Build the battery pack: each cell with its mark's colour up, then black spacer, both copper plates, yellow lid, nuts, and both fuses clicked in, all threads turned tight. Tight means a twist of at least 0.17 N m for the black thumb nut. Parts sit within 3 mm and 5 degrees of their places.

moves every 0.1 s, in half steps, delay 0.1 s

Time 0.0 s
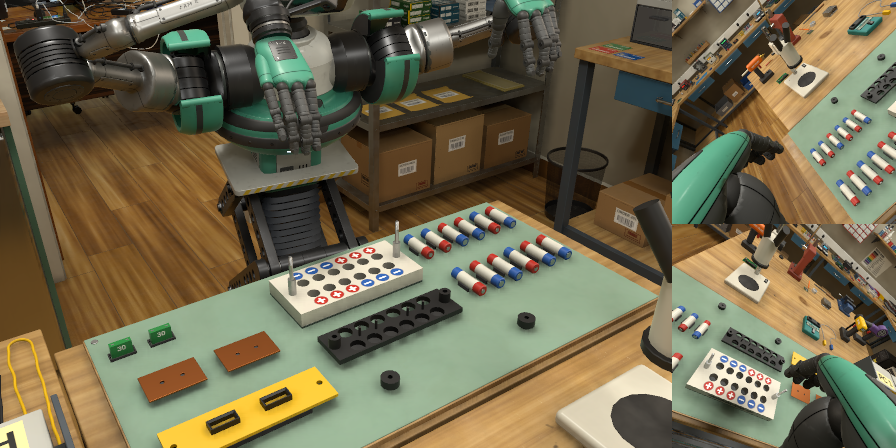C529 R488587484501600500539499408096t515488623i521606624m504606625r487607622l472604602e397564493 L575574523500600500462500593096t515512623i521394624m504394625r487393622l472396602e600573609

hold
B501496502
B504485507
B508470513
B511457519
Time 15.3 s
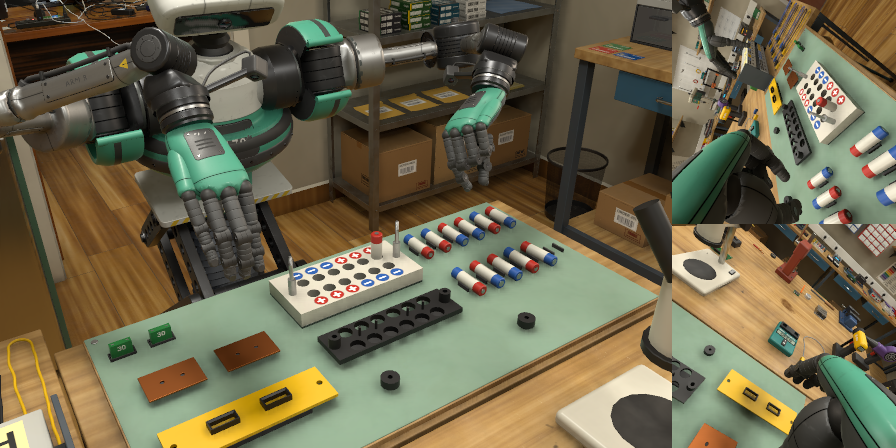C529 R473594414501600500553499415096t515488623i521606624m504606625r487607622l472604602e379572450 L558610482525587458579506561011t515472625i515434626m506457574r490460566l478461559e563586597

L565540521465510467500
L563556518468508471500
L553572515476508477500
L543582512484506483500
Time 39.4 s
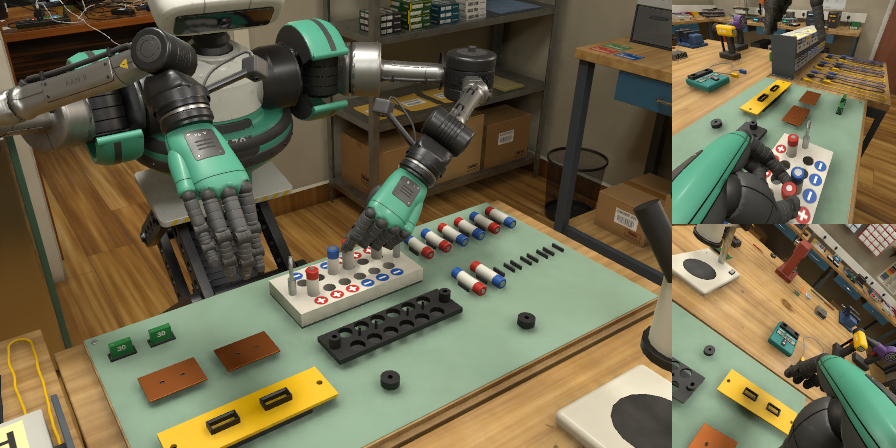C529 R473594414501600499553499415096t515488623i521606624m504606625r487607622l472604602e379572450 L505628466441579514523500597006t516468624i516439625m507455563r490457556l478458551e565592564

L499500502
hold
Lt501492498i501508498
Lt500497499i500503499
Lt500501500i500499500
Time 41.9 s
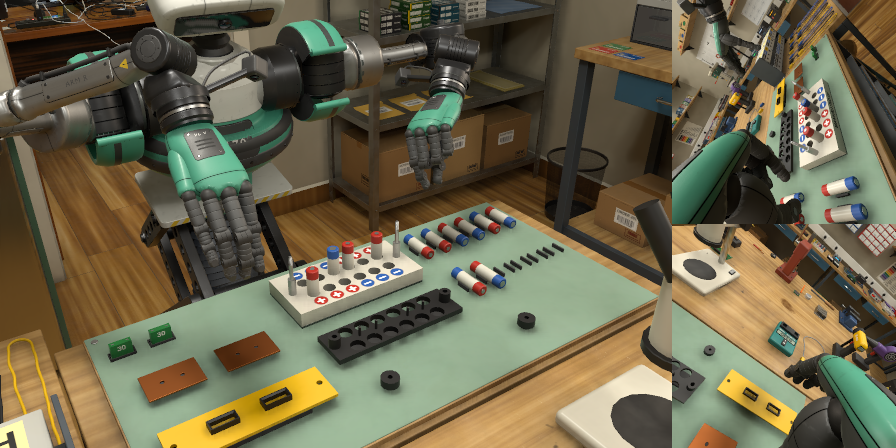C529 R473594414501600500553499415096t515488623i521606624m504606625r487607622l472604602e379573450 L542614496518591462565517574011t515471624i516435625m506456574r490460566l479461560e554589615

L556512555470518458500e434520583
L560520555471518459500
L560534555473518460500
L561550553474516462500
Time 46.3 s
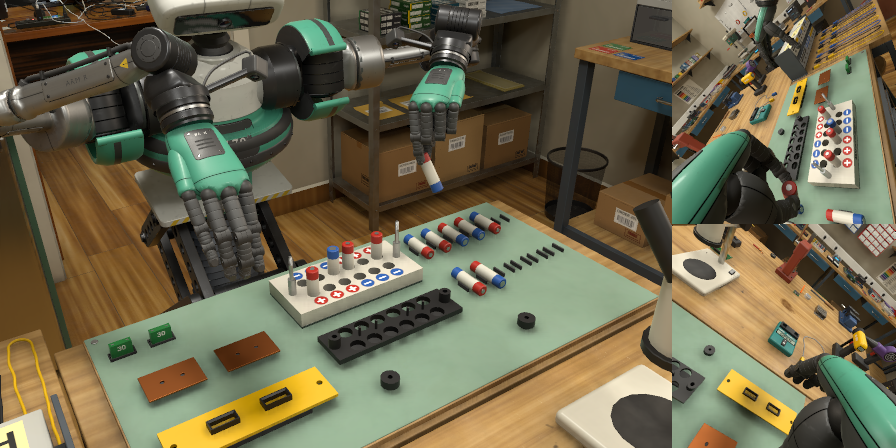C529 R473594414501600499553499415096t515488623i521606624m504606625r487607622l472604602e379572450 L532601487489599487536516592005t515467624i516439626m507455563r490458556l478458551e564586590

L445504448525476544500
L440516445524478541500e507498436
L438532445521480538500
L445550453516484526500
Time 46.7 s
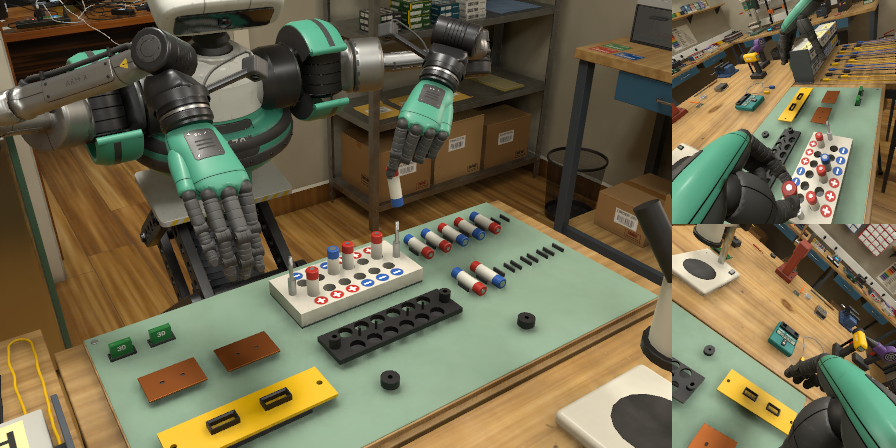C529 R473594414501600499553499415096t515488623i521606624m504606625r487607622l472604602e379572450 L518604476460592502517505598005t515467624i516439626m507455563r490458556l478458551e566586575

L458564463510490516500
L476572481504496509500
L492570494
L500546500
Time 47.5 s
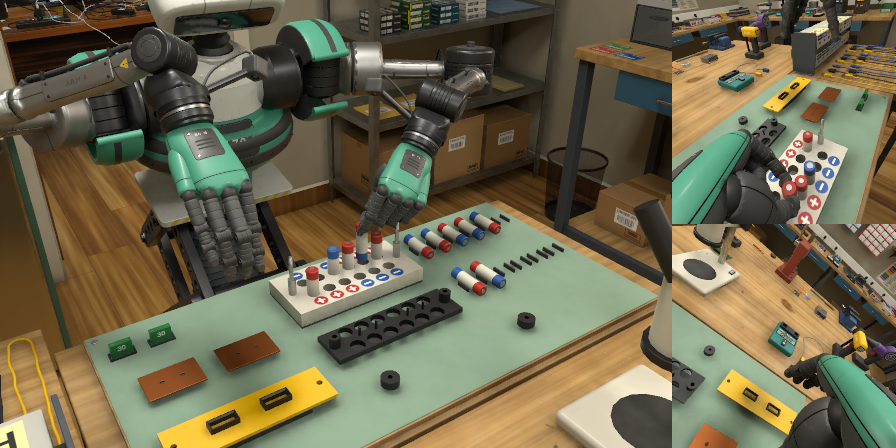C529 R473594414501600499553499415096t515488623i521606624m504606625r487607622l472604602e379572450 L510621470450586506511500599005t515467624i516439626m507455563r490458556l478458551e566592571

L502500501498500499500
L502500501496500498500
L501502503
L499504502
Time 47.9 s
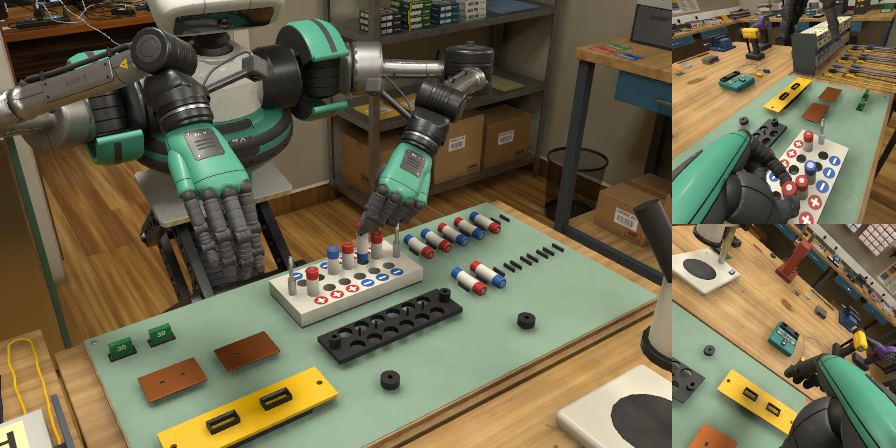C529 R473594414501600499553499415096t515488623i521606624m504606625r487607622l472604602e379572450 L511621470450587504511501599005t515467624i516439626m507455563r490458556l478458551e566592572

L500508500
L500510500
L500518500
L499522502
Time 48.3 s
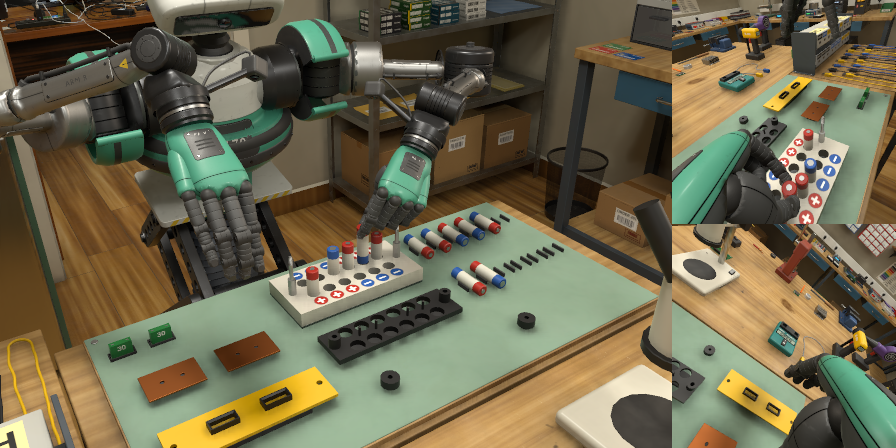C529 R473594414501600499553499415096t515488623i521606624m504606625r487607622l472604602e379572450 L511623470450587504511501599005t515467624i516439626m507455563r490458556l478458551e566593572

L499522502
L500516500
L500510500
hold
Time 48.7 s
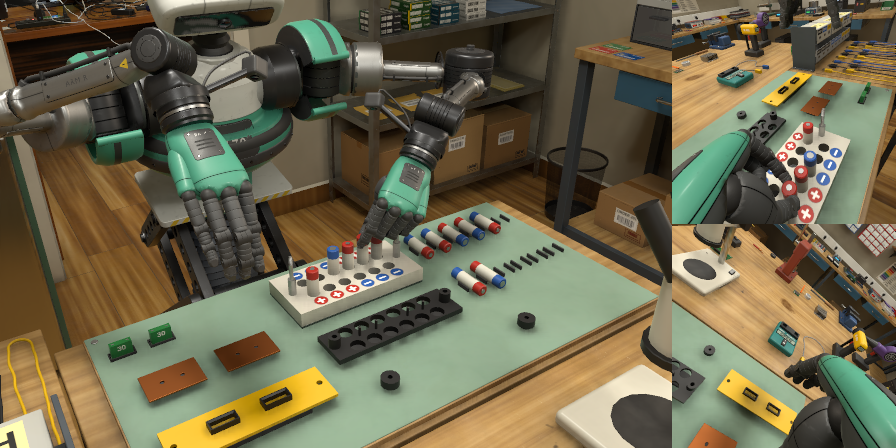C529 R473594414501600499553499415096t515488623i521606624m504606625r487607622l472604602e379572450 L511628470450587504511501599005t515467624i516439626m507455563r490458556l478458551e566594572

hold
hold
Lt501495498i501506498
Lt499500500i500501500
Lt500501500i500499500
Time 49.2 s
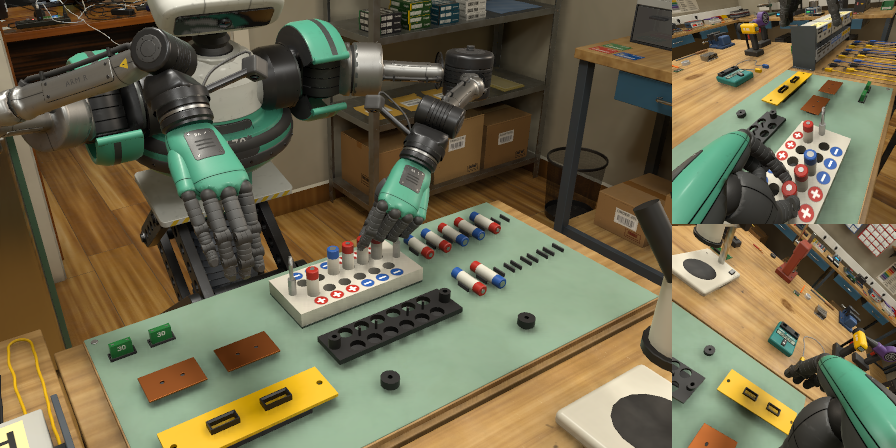C529 R473594414501600499553499415096t515488623i521606624m504606625r487607622l472604602e379572450 L511628470450587504511501599007t515468624i516439626m507455563r490458556l478458551e566594572

Lt500501500i500498500
Lt501502500i500498500
Li500498500
Li499498500m500500501
Lt500501500m500499503r500502503l500501501
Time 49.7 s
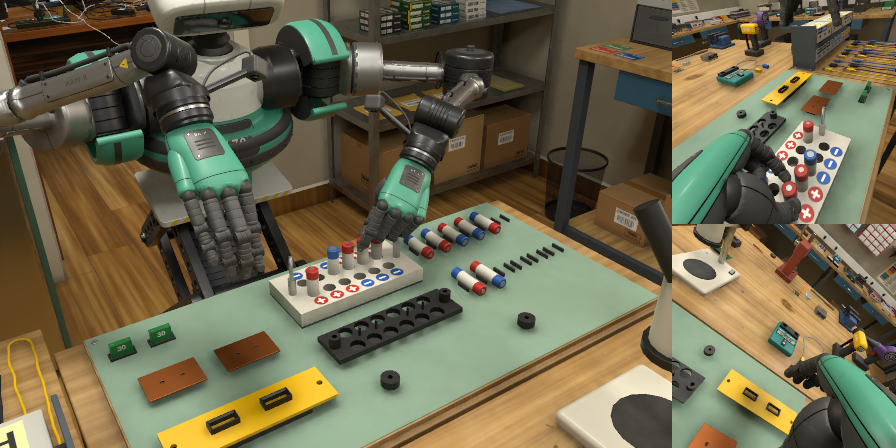C529 R473594414501600499553499415096t515488623i521606624m504606625r487607622l472604602e379572450 L511628470450587504511501599011t516471624i516436626m507455563r490458556l478458551e566594572

L505480498500504500500m500500504r500502506l500502505e501488498
L518444496499510497500m500501504r500500505l500501504
L538424492496520494500m500502507r500500503l500500504
L555426487496530491500r500500502l501501504
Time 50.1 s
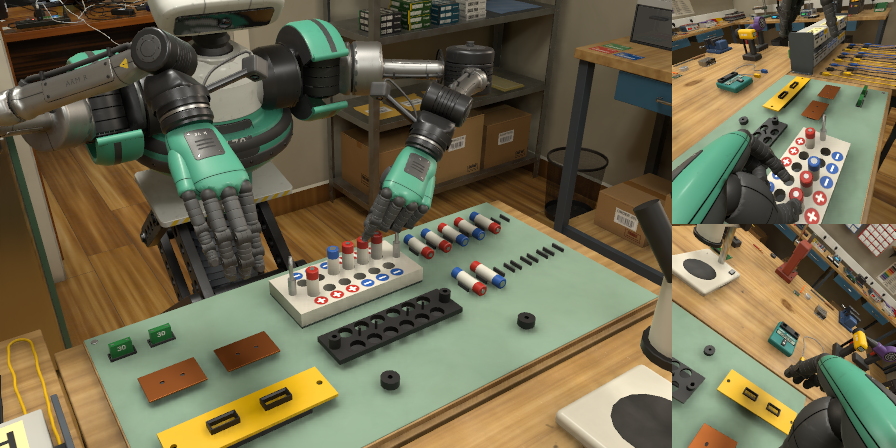C529 R473594414501600499553499415096t515488623i521606624m504606625r487607622l472604602e379572450 L515619469453588507518502598011t516471624i515434626m507456569r490459562l478460555e566591570

L572442485494540490500m500500505l501501504
L582460483495546488500r500500502
L585476482493548487500r500500502
L582490483492550485500l500500501
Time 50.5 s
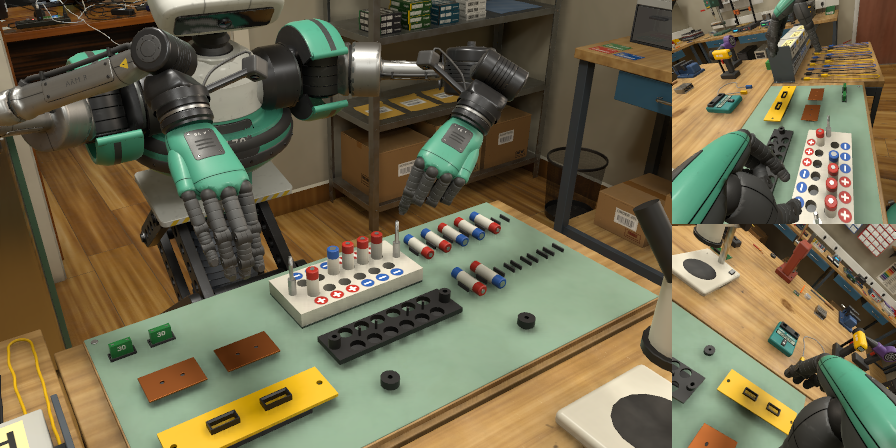C529 R473594414501600499553499415096t515488623i521606624m504606625r487607622l472604602e379572450 L532610465464592516548504588011t515471624i515434626m507456573r491460564l479461559e565590559

L584504484492550485500r500500502
L585514482492550485500m499500501e474482422
L580532484493544487500
L569552487495536488500
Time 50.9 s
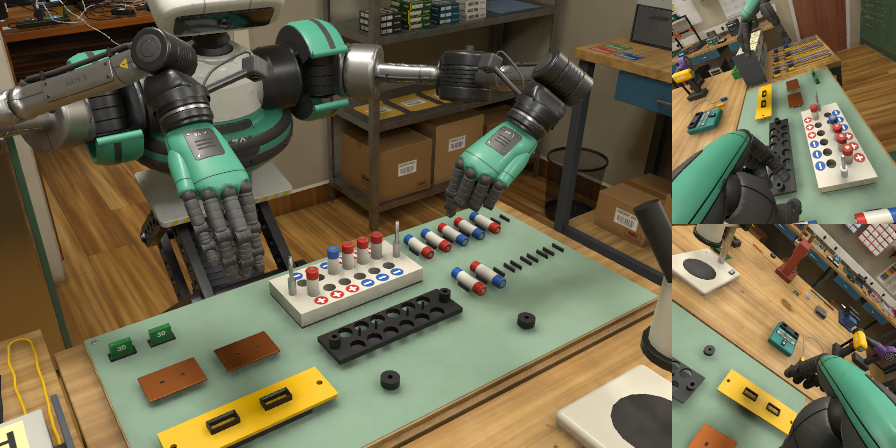C529 R473594414501600499553499415096t515488623i521606624m504606625r487607622l472604602e379572450 L550613462479596520575503566011t515471624i515434626m506456574r491460566l479461560e560587544

L554570491496526491500
L539580493497516492500
L531586496498510495500
L527588496499506497500
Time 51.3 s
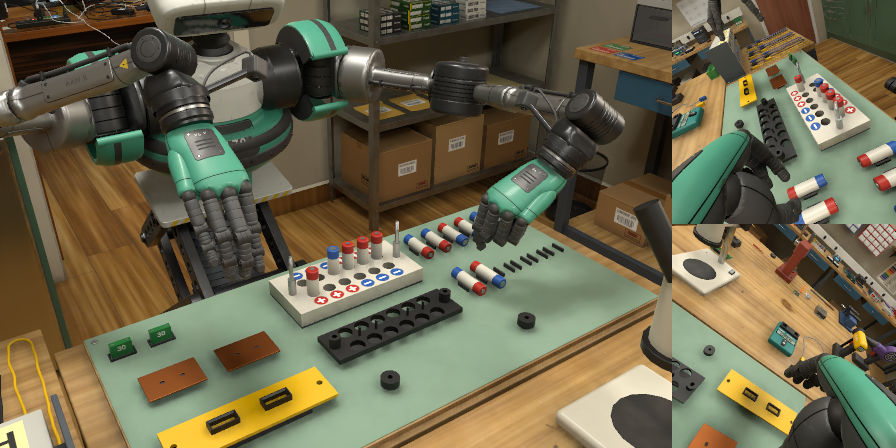C529 R473594414501600499553499415096t515488623i521606624m504606625r487607622l472604602e379572450 L559629460486597520584500555011t515471624i515434626m506456574r491460566l479461560e555592536

L518568496499504497500
L508534497
hold
hold
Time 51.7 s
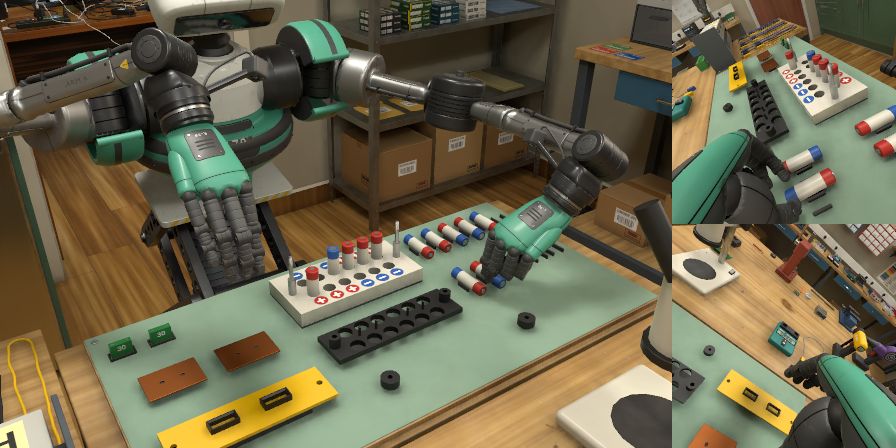C529 R473594414501600499553499415096t515488623i521606624m504606625r487607622l472604602e379572450 L562638460487597520585500553011t515471624i515434626m506456574r491460566l479461560e554595534

hold
hold
L503514499500498500500
L504528500500496500500
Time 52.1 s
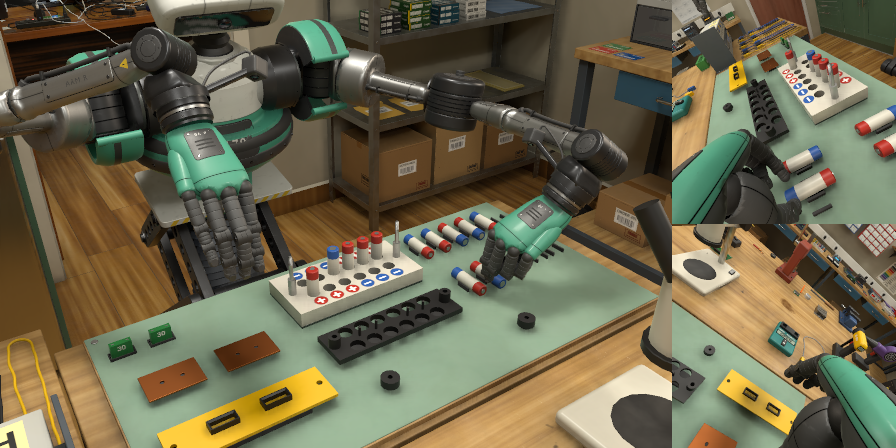C529 R473594414501600499553499415096t515488623i521606624m504606625r487607622l472604602e379572450 L562639460488597520585500553011t515471624i515434626m506456574r491460566l479461560e554595534

L504522502
hold
hold
hold
L500502500
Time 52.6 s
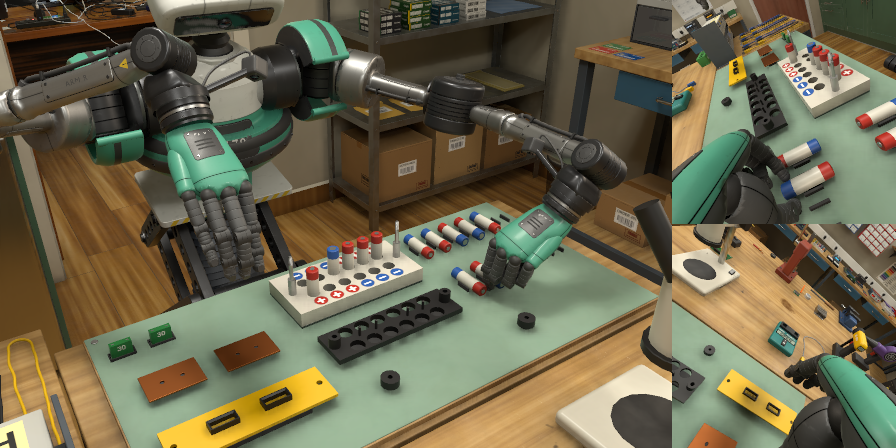C529 R473594414501600499553499415096t515488623i521606624m504606625r487607622l472604602e379572450 L563642460487597520584500555010t516471624i515436625m506456574r491460566l479461560e554597534

Li500501499
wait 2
Lt499501500
hold
Lt499499500i499501500
Lt500496500i500503500
hold
Lt499496500i500503500
Lt500495500i500499500
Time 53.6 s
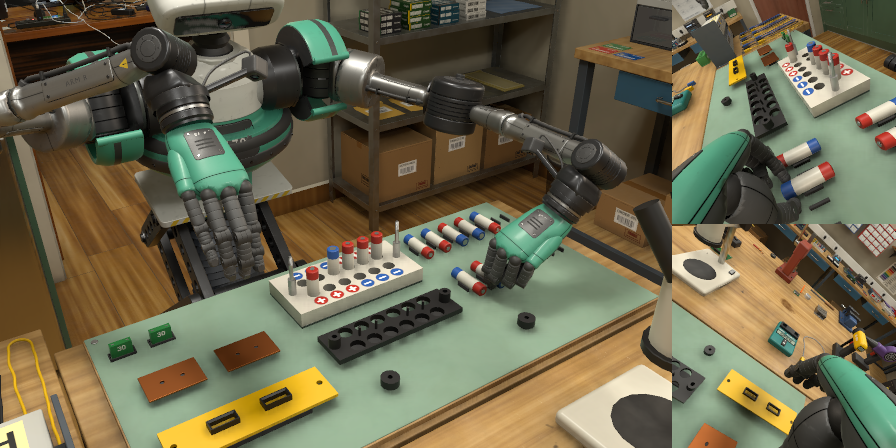C529 R473594415501600499553499415096t515488623i521606624m504606625r487607622l472604602e379572450 L563642460488597520584499555008t516470624i515437625m506456574r491460566l479461560e554597534

hold
Lt500494499
Lt500493499
Lt499492499i499499500
Lt499497499
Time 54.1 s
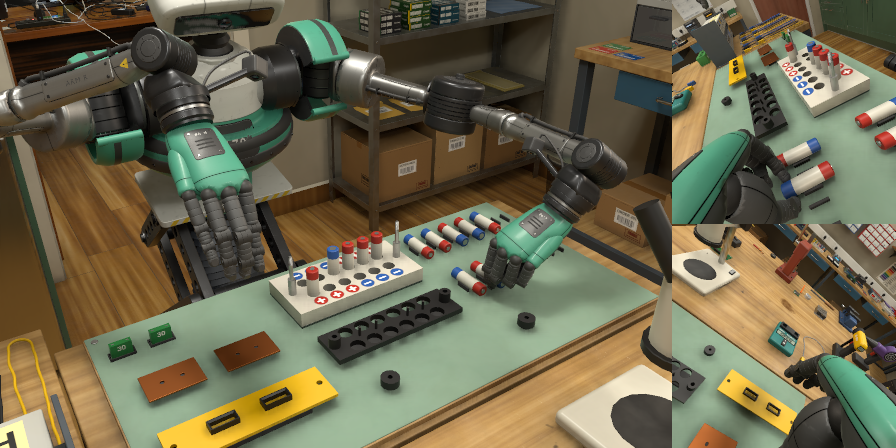C529 R473594415501600499553499415096t515488623i521606624m504606625r487607622l472604602e379572450 L563642460488597520584499555007t516468625i516436625m506456575r491460566l479461560e554597534

Lt500493498i500504499m500500499l500500499
Lt501490497i502509498m500500497r500500497l500500497
L498500499t501486496i502511497l501500497
L497484501m500500497
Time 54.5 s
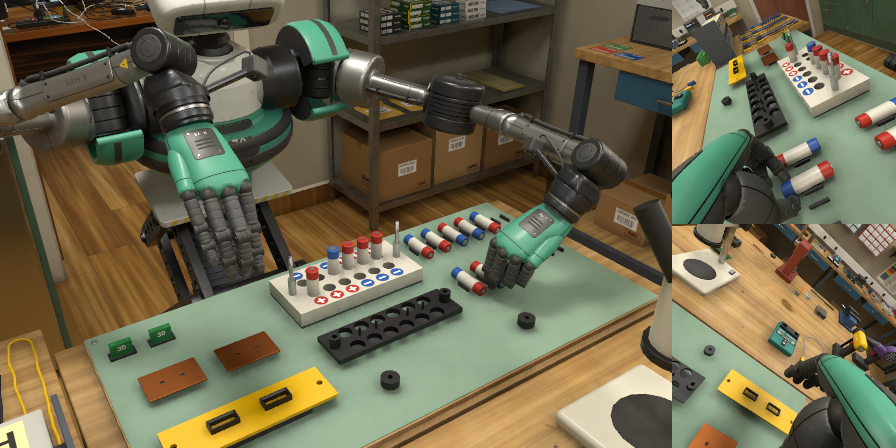C529 R473594415501600499553499415096t515488623i521606624m504606625r487607622l472604602e379572450 L563642460488597520584499555006t516467625i516438625m506456573r491460564l478461558e554597534

L497466501t501486495m500500497r499500497l501499498e504480502
L496452504t501491497i501507498m500500497l501500498
L494448508t500494498i500504499m500500497r500500497l500500498
L492446512t500495499m500500497r500499497l500500498
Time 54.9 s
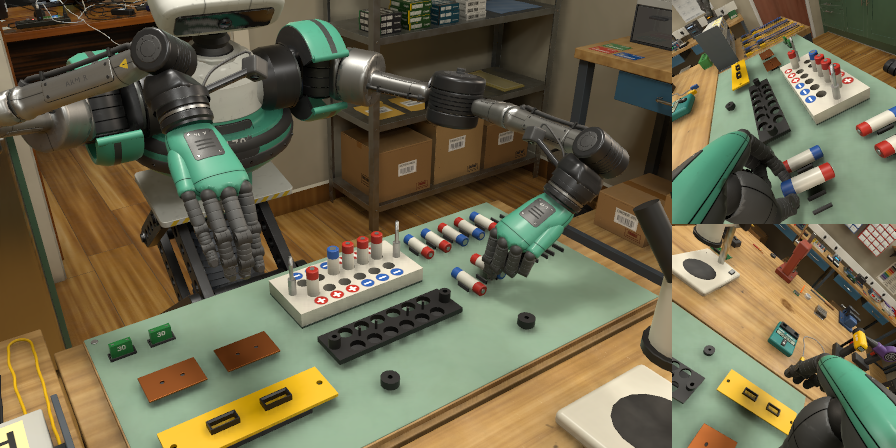C529 R473594414501600499553499415096t515488623i521606624m504606625r487607622l472604602e379572450 L562635460488597520584500555005t515466624i516437625m506456569r490460561l479461555e555593536

L491444513m500500497r500499498
L490446515502500501500t501495499r500499499l500499499
L490450515t501494498i501506498
L493466510t501493498i501507498r500499499
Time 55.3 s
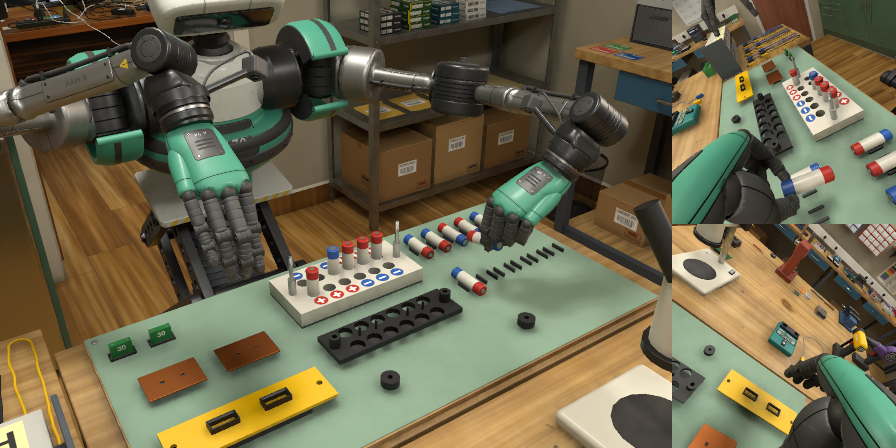C529 R473594414501600499553499415096t515488623i521606624m504606625r487607622l472604602e379572450 L560623463487597521584499555005t515466625i515437625m506456566r490459559l479460553e557589539

Lt501491498i501508498m500500499l500499499
Lt501490497i501509497m500499498r499499498
Lt501489497i501511497m500499498l500499498
L496496500498500499500i502512496r500499498
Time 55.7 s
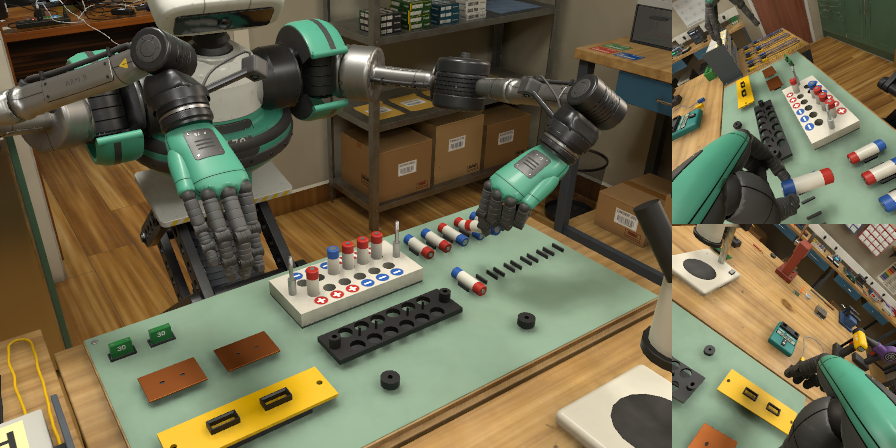C529 R473594414501600499553499415096t515488623i521606624m504606625r487607622l472604602e379572450 L560621464487597521584499555005t515465624i515437625m506455564r490458557l478459552e557589540

L467472499487500491500t501489496m500500499
L436448499475500483500e529488563
L415440500466500479500e529482568
L409448499462500479500
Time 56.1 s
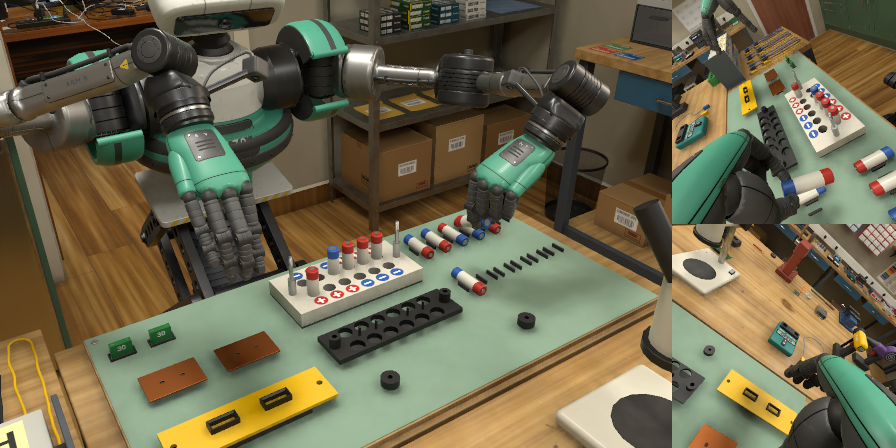C529 R473594414501600500553499415096t515488623i521606624m504606625r487607622l472604602e379572450 L551614463495599509584499554005t515466624i516437625m506455563r490457556l478458551e562587550

L405458497458502477500
L402470496457502474500
L399482497455500473500t501490497i501509497m500500499
L399492497455500473500t501489497i501511497
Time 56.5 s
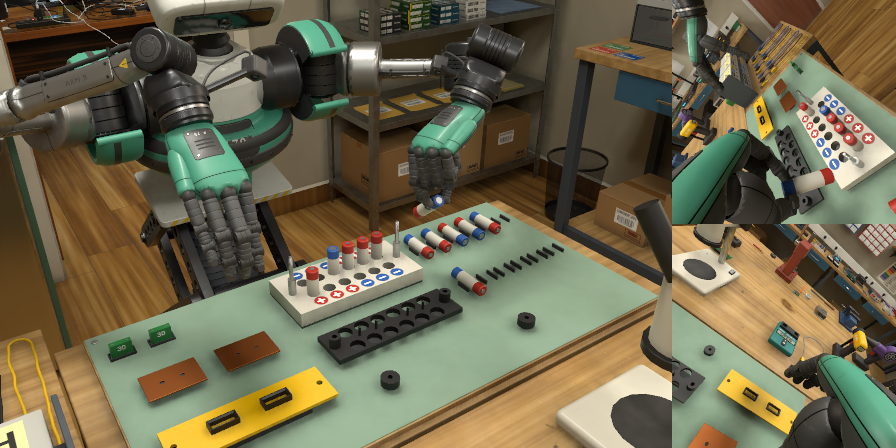C529 R473594414501600500553499415096t515488623i521606624m504606625r487607622l472604602e379572450 L532606461513597479584500554005t515466624i516437625m506455563r490457556l478458551e565586560

L399500497455502473500t502488497e504496520
L399502497453502472500e501494507
L399504497453502472500e496494489
L399506497455502473500
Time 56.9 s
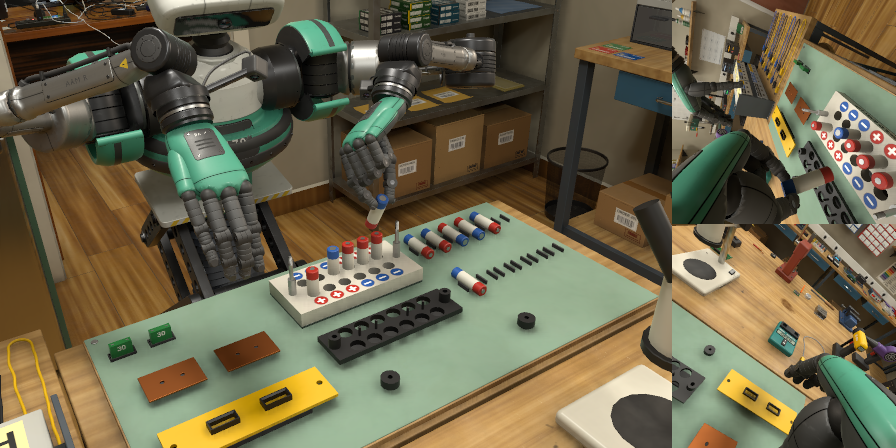C529 R473594414501600500553499415096t515488623i521606624m504606625r487607622l472604602e379573450 L511605460531580449585501553004t516465624i515437625m506455562r490457556l478458551e565586561

L403514494461502476500t500491497i502511497
L410526493469500482500t499494498i501508498
L428540493479500489500t499496499i501506499m500500502r500500501l500500501
L446554496486500493500m500501503
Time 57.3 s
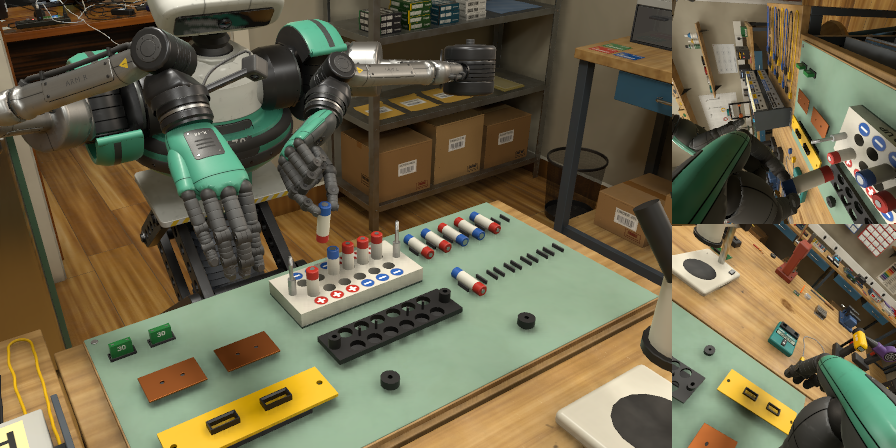C529 R473594414501600499553499415096t515488623i521606624m504606625r487607622l472604602e379572450 L491609458541559431586501552005t516466624i515437625m506455562r490457556l478458551e562589549

L472564497t500495499r500501502l501501502
L491564500m500500502
L502540501
L502514501
